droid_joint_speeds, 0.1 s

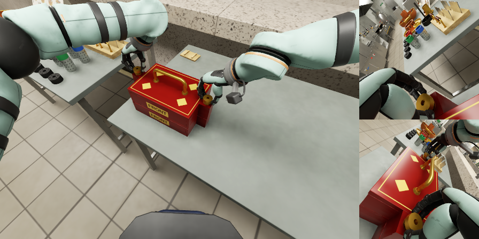R joints 133 62 -117 119 -108 34 -141, 507 -70 140, -1 0 -100, 71 70 0, 26, tips 12 20 104, 20 58 105, 5 59 105. L joints 111 40 -92 69 122 -128 169, 644 179 141, -1 0 -100, -27 -96 0, 26, tips 13 -20 104, 20 -58 106, 6 -59 105. Torso joints 154. Base. Camera 203 3 472, 55 3 -83, 4 -100 -1

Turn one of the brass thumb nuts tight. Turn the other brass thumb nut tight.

[0.15, -0.31, 0.12, 0.31, -1.46, 1.52, 2.49, 0.72, 0.001, -0.031, 0.001, 0.000, 0.000, 0.000, 0.000, -0.028, 0.000, -0.45, 0.57, 0.69, 1.01, -1.36, 0.74, -1.78, 0.73, 0.000, 0.000, 0.000, 0.000, 0.000, 0.000, 0.000, 0.028, 0.000, 0.000, 0.000, 0.000, 0.00]
